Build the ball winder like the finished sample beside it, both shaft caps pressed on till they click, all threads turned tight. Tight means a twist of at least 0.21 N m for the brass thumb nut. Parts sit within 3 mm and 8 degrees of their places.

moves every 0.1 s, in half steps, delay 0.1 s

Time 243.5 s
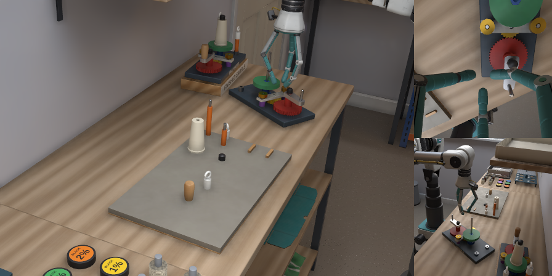C528 R560657627497600494600503502025t500481699i516510700m483510699e646591601

R470498459496552499500
R469500461494552501500
R471500461494552501500
R471500461494552501500
R470500459494552499500
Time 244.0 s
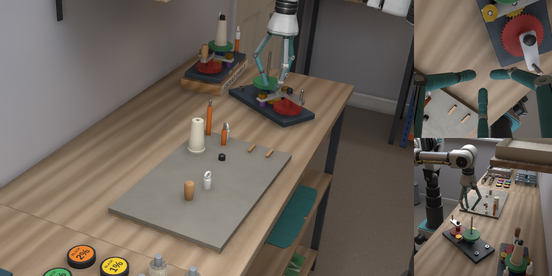C528 R554657621495600492595502470025t500481699i516510700m483510699e644591601

R470502459494554499500
R470504459494554499500
R472504459494552499500
R472504459494552499500
R470502459494552499500e490496500
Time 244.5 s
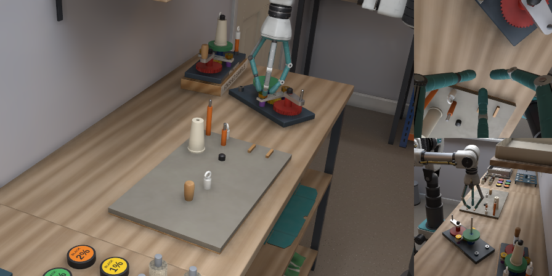C528 R547658612492599490576500435025t500481699i516510700m483510699e641592602

R470504459494552499500
R470502459494552501500
R472504459494552501500
R471504461494552499500
R471504461494552499500
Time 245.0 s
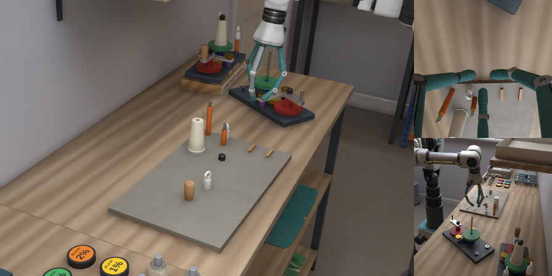C528 R541659605488599489548496412025t500481699i516510700m483510699e638591602

R470504459494552499500
R470504459494554499500
R470504459494554499500
R470504459494552499500
R470504459494552501500
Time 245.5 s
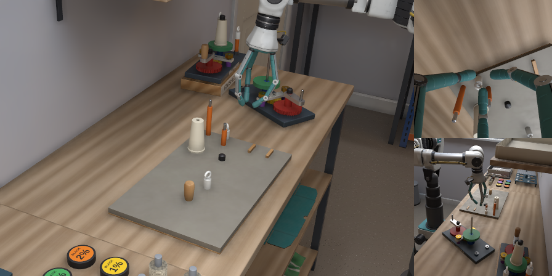C528 R535660597485598490513492401025t500481699i516510700m483510699e635592602

R470504459496552501500
R472504459496552499500e480498501
R472504459494552499500e476496500
R470504459494552499500e474496500
R470502459494552499500e478494499
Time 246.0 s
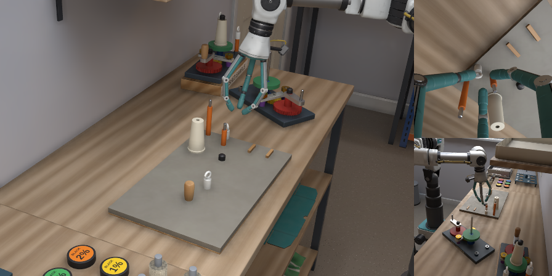C528 R528662590483598493477489403025t500481699i516510700m483510699e630591602

R472504459494552501500e476496498
R471504461494550501500e474500498
R477506466496542499500
R482502475496532499500
R491498482498520500500
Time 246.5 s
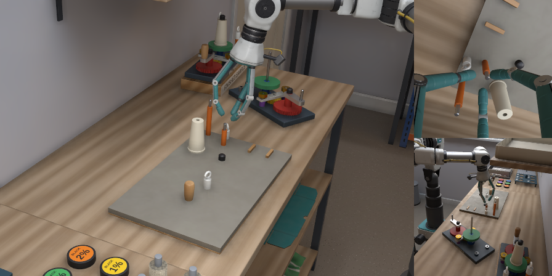C528 R522663583481598495447485417025t500481699i516510700m483510699e625590602

hold
hold
hold
hold
R497506495
R495516495
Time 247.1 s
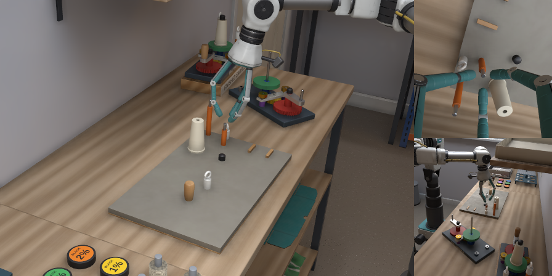C528 R521663582480598496442485420025t500481699i516510700m483510699e623590602

R493530495
R492542497
R495548495
R497550495t500502500i498498500m502499500
R501542496t500507500i496497500m504498500
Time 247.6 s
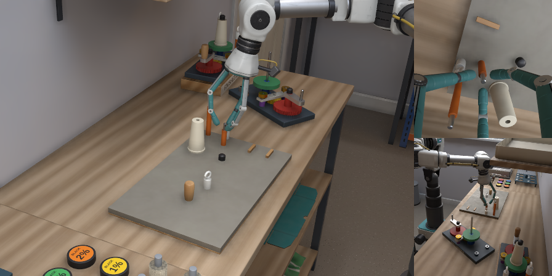C528 R520669582481598496442485420025t500481699i516510700m483510699e621593602

R500532498t500504500i496497500m504498500
R502518498t500504500i495498500m504498500
Rt500504500i496498500m504497500
Rt500501500i498499499m501499499
Rt500504498i493496497m507496497
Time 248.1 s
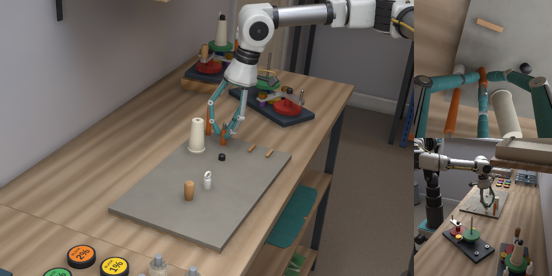C528 R520676582480598496442485420012t500488699i511506700m489507700e621595602

Rt500508497i488493495m512493495
Rt500510496i487492495m513493495
R501486496t500510497i487492495
R501468496
R501440496t500510497m513493495
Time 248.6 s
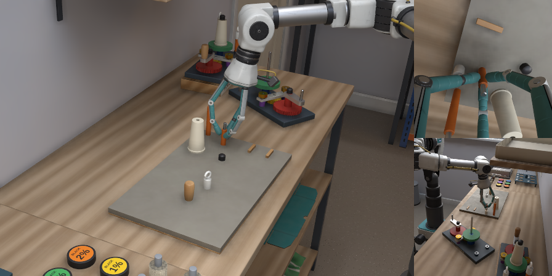C528 R520676582481598496442485420009t500489698i509505699m490506699e621595602

R500412498
R503402505500502500500i486491494m513492495
R507410517500504500500e512468500
R516426541500508500500e522476501
R525440575500514500500e536480501
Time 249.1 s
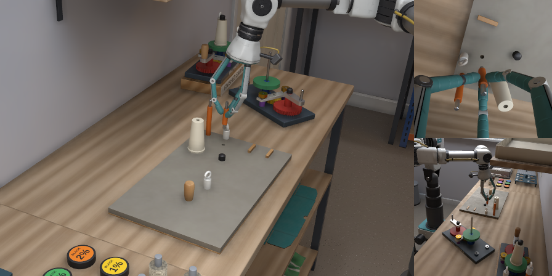C528 R520660583480598496441485421009t500489698i509505699m490506699e622591602

R533454602500518500500e544494503
R539460619500522500500e542498502
R542466626500522500500e538498502
R543468628500524500500
R543468630502524500500
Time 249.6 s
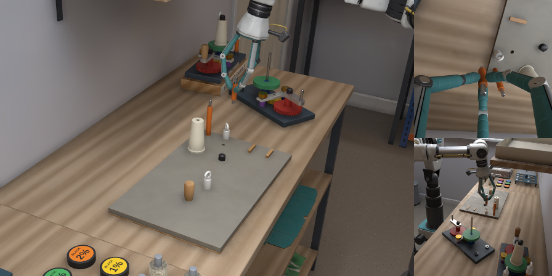C528 R527651605480598498431484429009t500489698i509505699m490506699e630588602

R543470630502524500500
R543474630502522498500
R541474632502522498500
R543476630502522498500
R543478630502524500500
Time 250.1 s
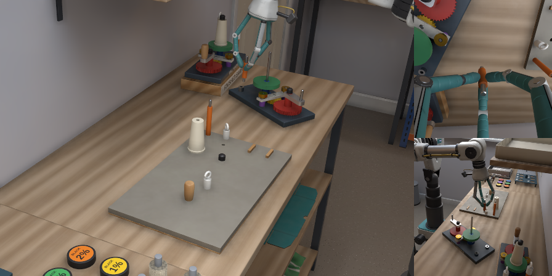C528 R535647629480598501422485440009t500489698i509505699m490506699e634587602

R543484630502524500500
R543488632502524500500
R543496632502522500500e453492501
R543506630502522500500e443492500
R542522626502522500500
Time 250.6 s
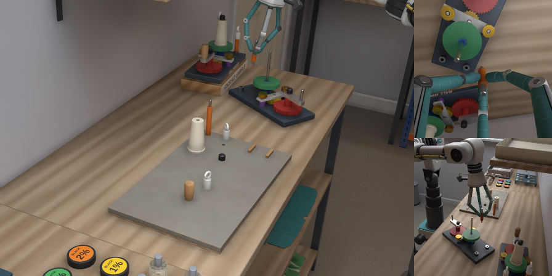C528 R544644659481598504412485454009t500489698i509505699m490506699e630587602

R539540617502524500500
R532562594502522500500
R523586564502518498500
R515592535504514499500
R508582513
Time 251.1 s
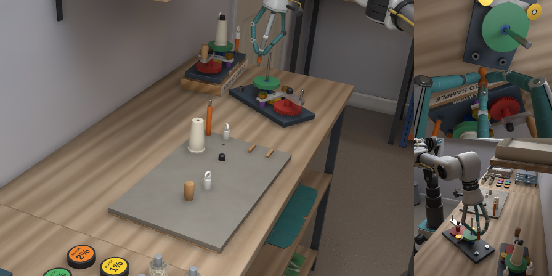C528 R550656680482598506407485467009t500489698i509505699m490506699e617589601

R504558501
Rt500511496i487490494
R503512494
R501500494
hold
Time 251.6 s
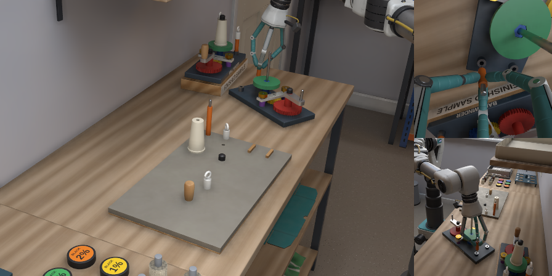C528 R551666681482598508406485470009t500489698i509505699m491506699e617594601

hold
hold
hold
R503494492
R503494490
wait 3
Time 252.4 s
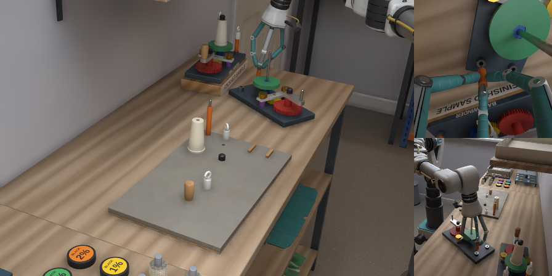C528 R551666681482598508406485470009t500489698i509505699m491506699e617594601

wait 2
R503500492498500498500
R503504492
R503508492499500496500
R503508492
R503508492
R501508492
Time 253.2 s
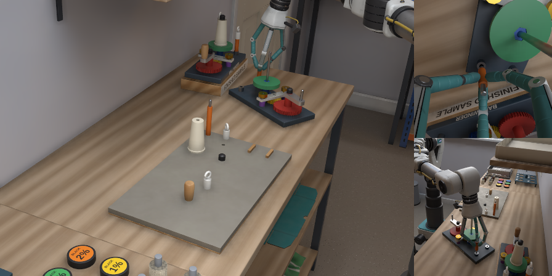C528 R551667681484598507406486470009t500489698i509505699m491506699e616594601

R501510494
R501510494
R501510494
R501508494
R503508494
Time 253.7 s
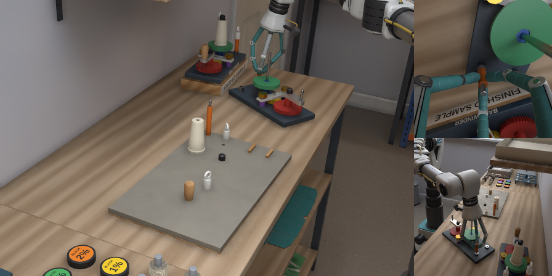C528 R551670681484598507406487470009t500489698i509505699m491506699e615596601

R503506492
hold
hold
hold
R501496494t500509497i489492495m509493496
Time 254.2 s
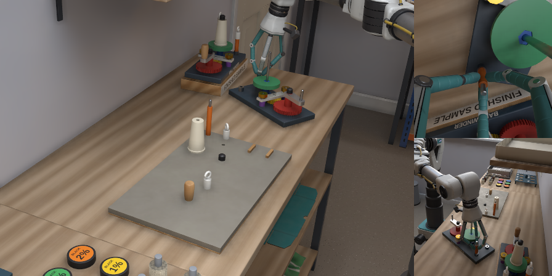C528 R551672680484598507406487470009t500489698i509505699m491506699e616596601

Rt500503499i496497499m504497499
R501494494t500499500i501500500m500501500
R503490494
R503472494t500499500i501500500m499501500
R503448494t500499500i501501500m499500500
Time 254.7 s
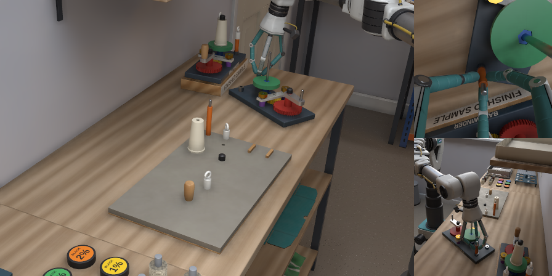C528 R551671681484598507406487470012t500487699i511506699m490507699e615596601

R503414492t500496500i503502500m496502500
R503386492t500493500i507504500m494503500
R503370492i506504500m494503500
R503368492
R512386486502498498500
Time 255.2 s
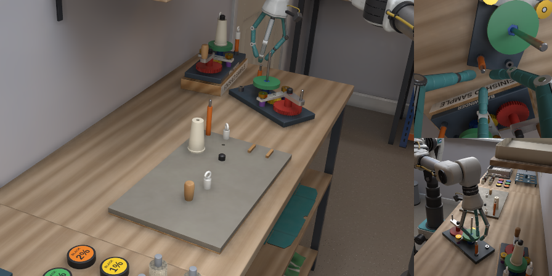C528 R551658681484598507406487470024t500481699i516509699m485509699e615589601

R524408475503494496500t500499501
R534434447503488496500
R535454416503482494500
R525472386503478494500
R512486366503474492500
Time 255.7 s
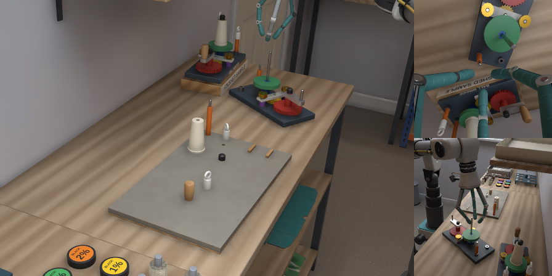C528 R555638675485599508407489465029t500478700i518510699m482511699e625582601

R498498354503472492500
R488506349503472490500
R482512350501472490500e539508496
R476516349501472492500e525504498
R472518350501472492500
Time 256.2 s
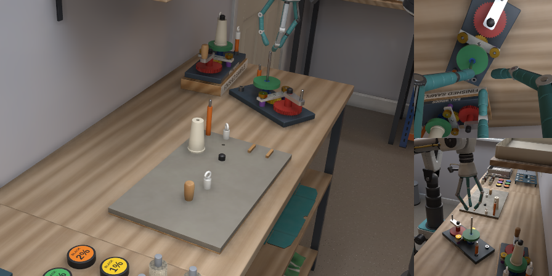C528 R555638648489599510415496448029t500478700i518510699m482511699e641585601

R470520352501472492500
R469524354501472490500
R467524355501472490500
R465524357503472492500
R463526357503472492500
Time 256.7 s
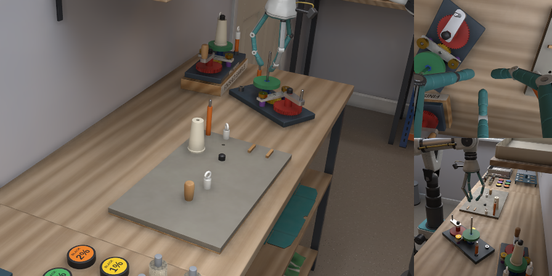C528 R549643619493599510426502433029t500478700i518510699m482511699e641585601

R463526357503472492500e449492502
R461526357503472492500e437490503
R461528357503472492500e427488499
R461530359503472492500e418492496
R458530360501472492500e410490492
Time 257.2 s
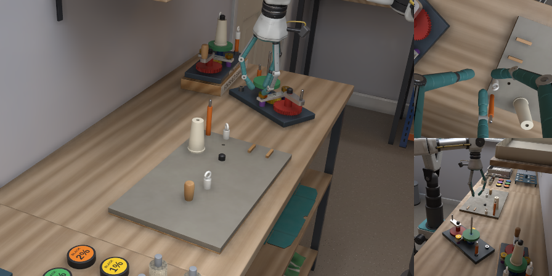C528 R541648591497599512441508420029t500478700i518510699m482511699e630583602

R456528360501472492500
R454530360503472490500
R452530359503472490500
R450532361503472492500
R448532363503472492500
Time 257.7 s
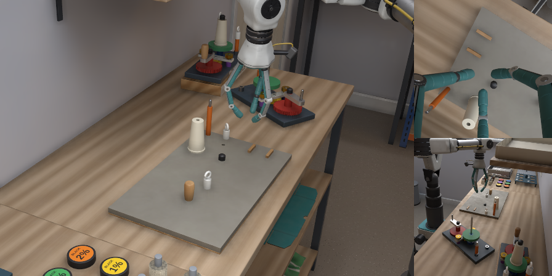C528 R532655563500599514458513410029t500478700i518510699m482511699e608581599

R443534366503472492500
R439534369503472492500e370504436
R429538378503472492500
R423538391503472494500
R425536420503476494500
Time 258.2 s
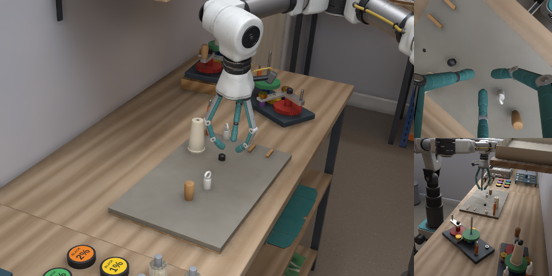C528 R522661540503598517475517405029t500478700i518510699m482511699e580581587

R433530451503482496500
R453518477
R475508490500494500500
hold
hold
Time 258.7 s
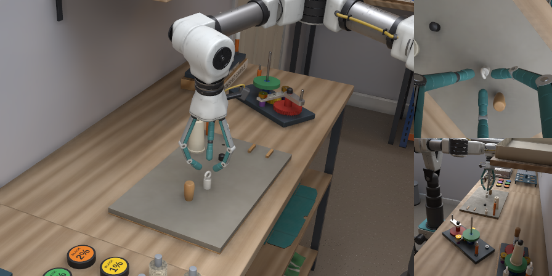C528 R508668527504598519489520403029t500478700i518510699m482511699e566584577

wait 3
R502500498
R502500502
hold
hold
R500498498
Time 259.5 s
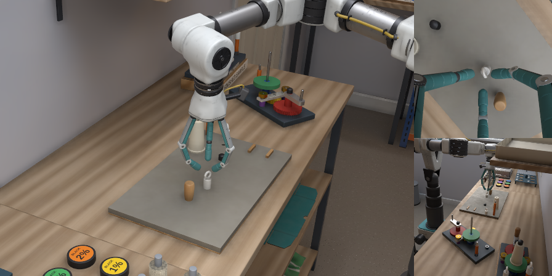C528 R508668528504598519490519402029t500478700i518510699m482511699e567584577

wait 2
R502506498
R506514501500498498500
R506530503501496496500
R506540503499494496500
R504548501
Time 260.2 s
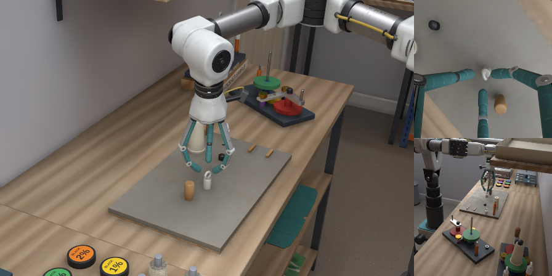C528 R508669528504598519490519402029t500478700i518510699m482511699e567586577

R502548498t500503500i498499500m502499500
R500540498t500506500i496498500m504498500
R501532496i496498500
Rt500506500i496498500m504498500
Ri496498500m504498500
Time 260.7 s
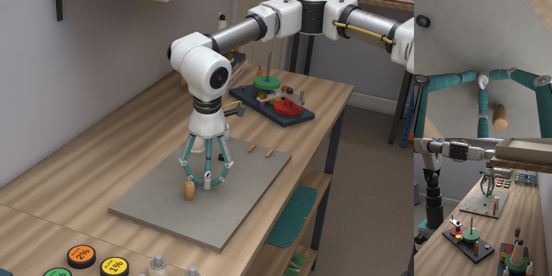C528 R509679529506598518493519402021t500484700i515509699m485509699e566591577

Rt500503500i496498500m504498500
R500500498t500503499i497498499m503498499
Rt500508497i491495497m508495497
Rt500513495i486492494m514492494
Ri485491493m514492494
R502496500t500511496
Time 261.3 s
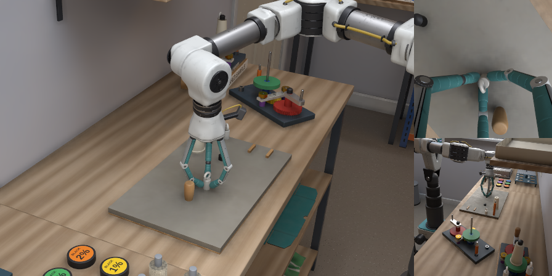C528 R509680529505598518493519402013t500488699i512507699m488507699e566591577

R506486515502494500500i486492494m514492494
R513472536502488500500
R522458568500480500500i486493495
R530450598500472500500t500506498i491496497m510494496e580468559
R536450621500468500500
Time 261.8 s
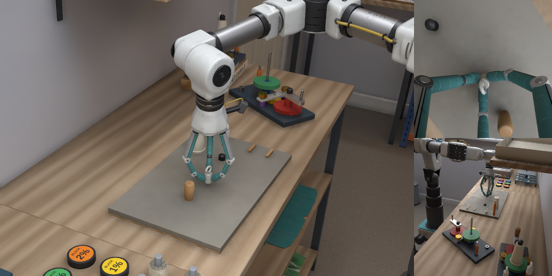C528 R510678532505598519496519402012t500489699i511506699m488507699e570589580

R539450631500464500500
R540452636500464500500
R540452636502464500500
R542454638502464500500
R542456638502462500500
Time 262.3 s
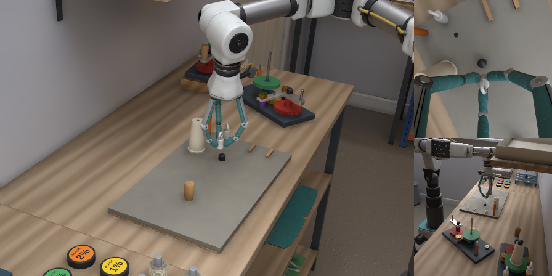C528 R517668560499598519521519404012t500489699i511506699m488507699e592584593

R542456638502462498500e612490533
R542458638502462498500
R542456640502462500500i490497496
R542460640502462500500
R542460640502462500500
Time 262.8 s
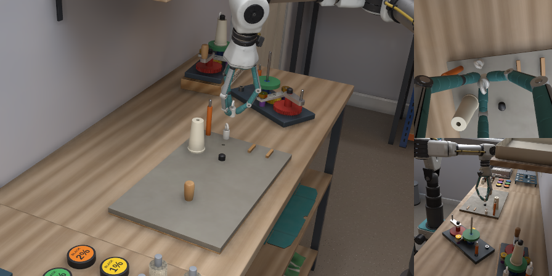C528 R524661585495598519543519412012t500489699i511506699m488507699e614583600

R542460640502464500500
R542460640502464500500
R541460642502462500500i490495496m511493495
R541462642502462500500
R541464642502462500500t500507498i489494496m512494495
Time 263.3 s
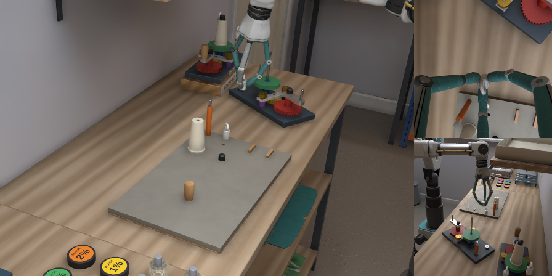C528 R533652617490598517565519427012t500489699i511507698m488507699e629584602

R543468642502462500500m513494495
R543470642502462500500t500508498
R543474642502462500500i488494496m513493495e496498501
R543480644502462500500e480496501
R543486644502462500500t500508497m514492495e462496500
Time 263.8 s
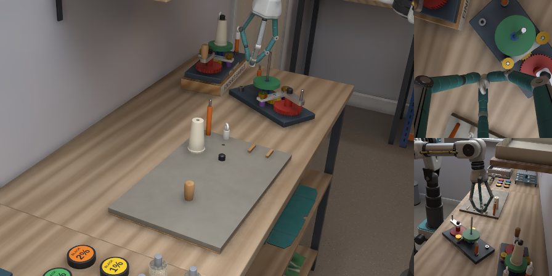C528 R541647645486598513582519446012t500489699i511507699m488507699e634585602

R543496644502464500500i487494495
R539512633504464501500t500509497i486493495m515492494
R536530621504466501500
R527544589504472501500
R520550556504478501500m516491494
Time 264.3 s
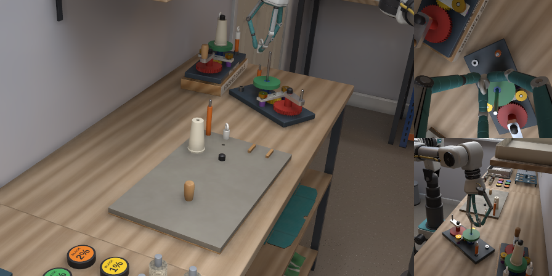C528 R548647671483598509592519466012t500489699i511507699m488507699e623585602

R511540524
R507522507502492500500
hold
hold
hold
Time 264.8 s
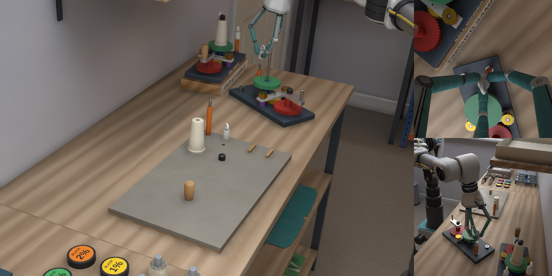C528 R551655682481598508596520478012t500489699i511507699m488507699e616588601

hold
R503498492
R503502492
R503506492
R503508492
R501508492
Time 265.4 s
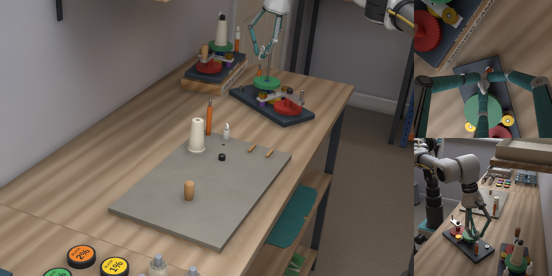C528 R551656681481598508596520479012t500489699i511507699m488507699e616589601

R501510492
R503510492
R503510492
R503510492i485494494m516492493
R501510492
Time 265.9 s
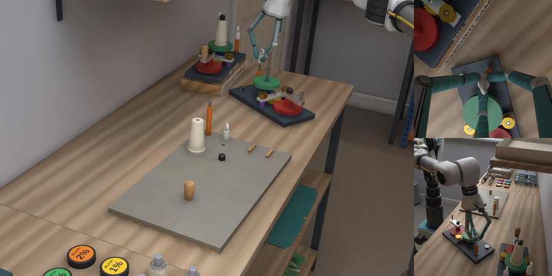C528 R551659681482598508596520479012t500489699i511507699m488507699e617590601

R501510494
R503510494
R503510494
R503510494
R501510494
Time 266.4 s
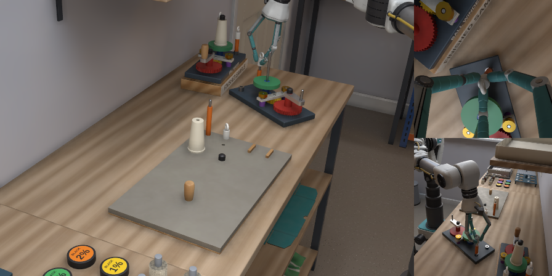C528 R550661681481598508596520479012t500489699i511507699m488507699e617591601

R501510494
R501510494
R501510494
R501508494
hold
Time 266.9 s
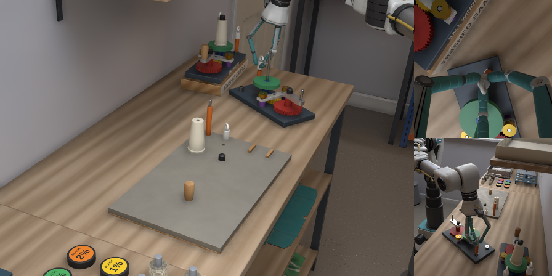C528 R550664681481598508596520479012t500489699i511507699m488507699e617593601

hold
R503498494
hold
hold
Rt500505499i492496498m509496497
Rt500501500i499500500m501500500
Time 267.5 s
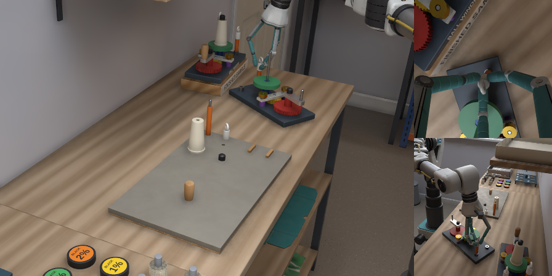C528 R550665681481598508596520479012t500489699i511507699m488507698e617593601

Rt500499500i501501500m499500500
Rt500499500i501501500m499501500
Rt500498500i501501500m499501500
Rt500498500i502501500m498501500
Rt500493500i505503500m495503500
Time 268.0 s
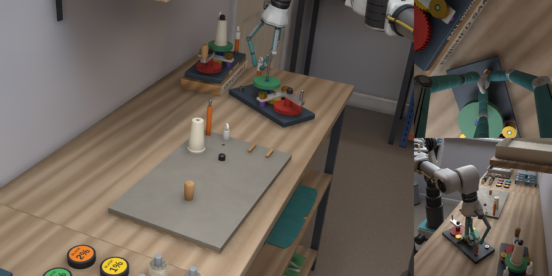C528 R550665681482598508596520479017t500487699i513508699m486509699e617593601

Rt500493500i505502500
Rm497501500
Rt500498500
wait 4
R503494490
hold
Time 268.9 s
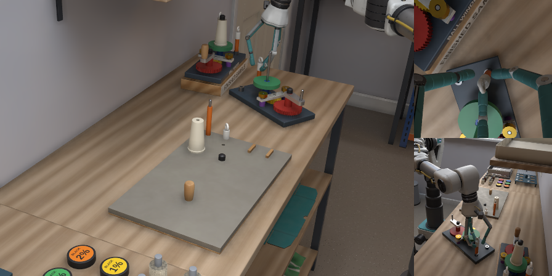C528 R550665681481598508596520479029t500479699i518511699m481511699e617593601

hold
hold
hold
R501476494
R501454494t500502500i499499500m501499500
R501420494t500503499i497498499m503498499
